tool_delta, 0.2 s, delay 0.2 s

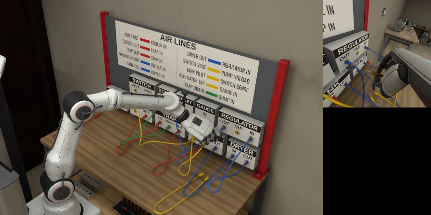R 225 1020 1351, 26 91 32, 85 -6 -52, 0, tips 25 59 154, 25 88 156, 9 64 89, -15 61 79, -31 59 72. Base. Camera 1251, 0 53 85, 100 0 0

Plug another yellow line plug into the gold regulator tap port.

R534574532496503524501t502513492i502488495m500500500r500500500l501500500
